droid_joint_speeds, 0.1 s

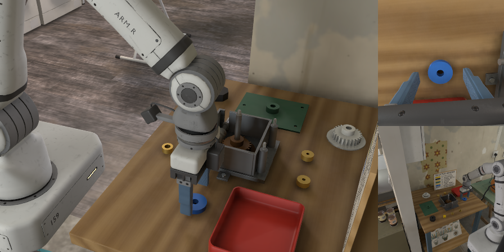R joints 1 12 121 0 47 2, 474 -10 890, 0 0 -100, 6 100 0, 72. Torso joints 385. Base. Camera 641 -534 1412, -27 78 -56, 95 33 0

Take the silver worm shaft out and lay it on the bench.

[-0.18, -0.30, -0.26, 0.00, 0.56, 0.18, 0.35, -0.001, 0.000, 0.000, 0.00]
